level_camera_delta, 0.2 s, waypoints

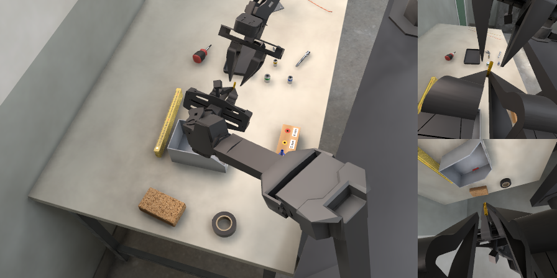R 1 675 593, -41 69 -59, 88 12 -47, 26. L -13 699 574, 34 44 83, 89 13 -44, 4. Camera 938, -8 84 54, 100 10 0

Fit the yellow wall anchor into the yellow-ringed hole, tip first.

R499501500 L500500500500500500496
